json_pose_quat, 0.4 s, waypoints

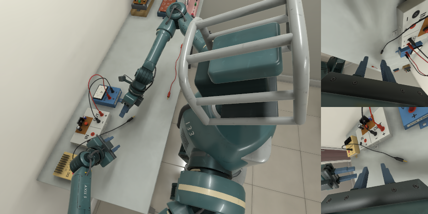R 429 -76 149, 42 48 -77, -3 -84 -54, 36. L 430 69 127, -6 -64 -77, 75 -54 39, 36. Base. Camera 121 282 909, 17 -48 -86, -97 -25 -5
{"right": {"position": [0.429, -0.076, 0.149], "rotation": [0.271, -0.939, 0.073, -0.200], "gripper": 0.036}, "left": {"position": [0.430, 0.069, 0.127], "rotation": [0.298, 0.861, 0.377, -0.167], "gripper": 0.036}, "base": [0.000, 0.000, 0.000]}

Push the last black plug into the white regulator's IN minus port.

{"right": {"position": [0.382, -0.232, 0.156], "rotation": [0.333, -0.905, 0.255, -0.076]}, "left": {"position": [0.455, -0.057, 0.085], "rotation": [0.195, 0.822, 0.432, -0.316]}}
